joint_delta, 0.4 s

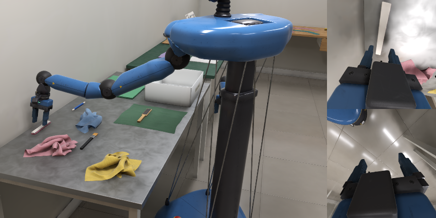R joints 39 -6 116 0 -110 -129, 319 -410 705, 0 0 -100, 100 0 0, 94. L joints 46 55 47 -6 -93 -100, 529 713 854, 3 18 -98, -80 -59 -13, 46. Torso joints 556. Base. Camera -1098 1247 1612, 72 -58 -38, -62 -78 4

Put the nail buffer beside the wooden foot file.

R500500500500500500500 L498547374491559508490 B500500500
